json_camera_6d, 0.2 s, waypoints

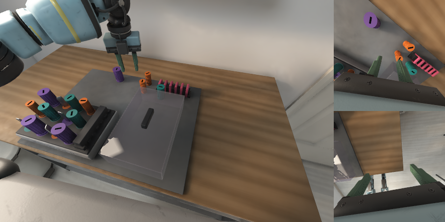R 330 -22 193, 0 61 79, 98 16 -12, 110. L -144 -168 526, 0 62 78, 99 -10 7, 41. Base. Head 11 52. Camera 1222, 0 -61 -79
{"right": {"position": [0.330, -0.022, 0.193], "rotation": [0.199, -0.773, 0.602, 0.980, 0.156, -0.123], "gripper": 0.110}, "left": {"position": [-0.144, -0.168, 0.526], "rotation": [-0.122, -0.775, 0.620, 0.992, -0.097, 0.075], "gripper": 0.041}, "base": [0.000, 0.000, 0.000], "head": [0.200, 0.909]}

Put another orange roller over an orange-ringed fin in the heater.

{"right": {"position": [0.330, -0.022, 0.193], "rotation": [0.199, -0.773, 0.602, 0.980, 0.157, -0.122], "gripper": 0.110}, "left": {"position": [-0.101, -0.189, 0.551], "rotation": [-0.044, -0.786, 0.617, 0.999, -0.035, 0.026], "gripper": 0.041}, "base": [0.000, 0.000, 0.000], "head": [0.199, 0.908]}
